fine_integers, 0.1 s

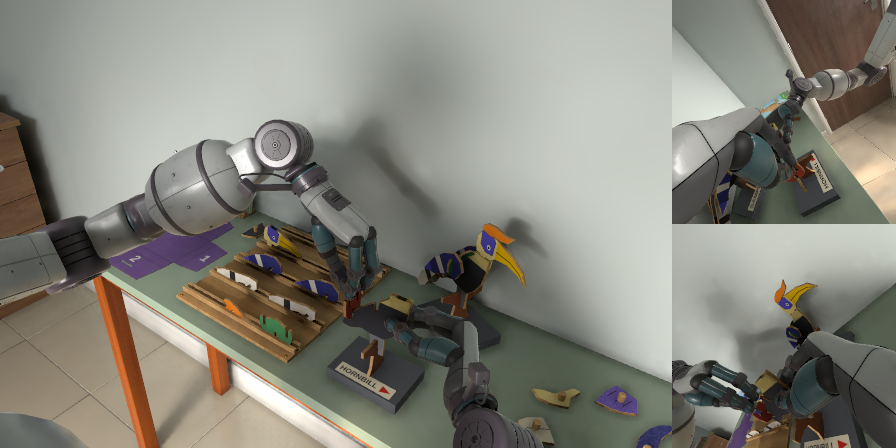R 696 -129 139, 7 99 -8, 100 -8 -5, 1, tips 21 45 153, 33 65 155, 9 68 154. L 693 -30 169, -1 -18 -98, 0 98 -18, 0, tips 22 -50 153, 34 -66 155, 9 -65 154. Base. Camera 115 -422 697, 70 51 -51, 59 -80 1
69599,-12939,13873,-13430,-11873,-11877,77,2111,4500,15284,3308,6480,15473,857,6755,15416,69330,-3038,16913,10,-31177,2761,0,2163,-5013,15302,3364,-6596,15452,896,-6539,15439,0,0,0

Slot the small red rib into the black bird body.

69592,-12906,13867,-13427,-11874,-11883,0,2366,6199,14711,3044,5287,14976,811,6175,15131,69312,-3055,16516,-116,-31074,2895,0,2363,-6713,14702,3164,-5696,15152,796,-5639,15039,-8,-2,0
